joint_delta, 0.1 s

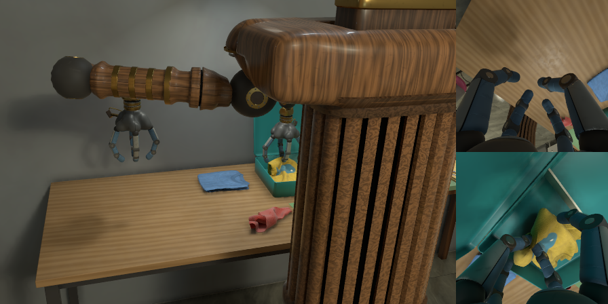R joints 28 81 -109 65 -90 69 42, 817 -198 93, -1 0 -100, -100 6 1, 2, tips 0 -11 179, 80 0 179, -1 10 178, -80 0 179. L joints 78 94 -102 109 -90 77 31, 584 502 259, 0 0 -100, 100 0 0, 20, tips 0 30 179, 47 0 179, 0 -9 179, -47 0 179. Torso joints 409. Base. Camera -939 630 872, 89 -28 -37, -29 -96 3

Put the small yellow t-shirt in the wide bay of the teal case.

R487488499468498492485498t500503498i500500500m500493496r500500500 L500500500500500500500499t500499500i500500500m500500500r500500500 B500500500
